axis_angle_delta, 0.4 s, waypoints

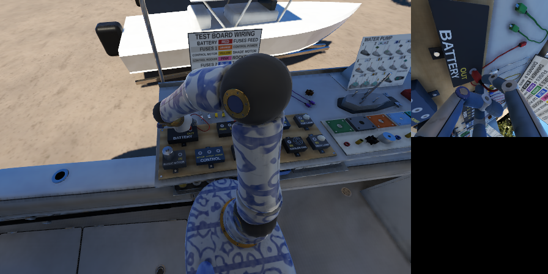R 478 155 91, 46 -26 -85, 73 -43 53, 22, tips 0 28 102, 12 6 148, -12 7 148. Base. Head -8 55. Camera 12 141 649, 57 -8 -82, -14 -99 0

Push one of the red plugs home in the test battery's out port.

position: 0.0 0.0 0.0; gripper: 0.2; thumb: 0.0 -0.1 0.0; index: -1.0 -0.4 -0.4; middle: 1.0 -0.6 -0.3
base: 0.0 0.0 0.0
head: 0.0 -0.2
